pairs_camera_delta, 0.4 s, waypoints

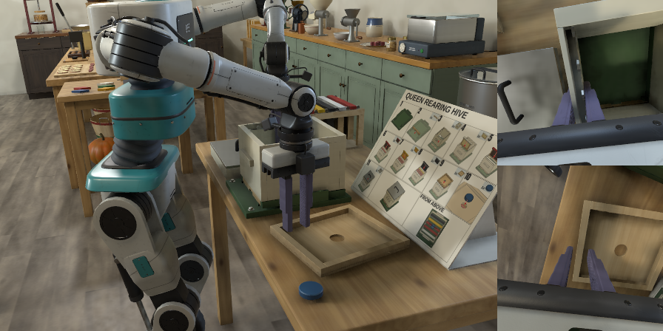R 98 117 971, 4 94 35, 90 -19 40, 30. L 85 -57 1341, 4 94 35, 27 32 -91, 16. Base. Camera 529, -4 -94 -35

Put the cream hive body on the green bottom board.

R: position x=+0 y=+0 z=+0 | L: position x=+2 y=-2 z=-1 rotation rx=-1.1 ry=+0.1 rz=-0.5 grip=-16 | base forward=+0 left=+0 turn_left=+0.0
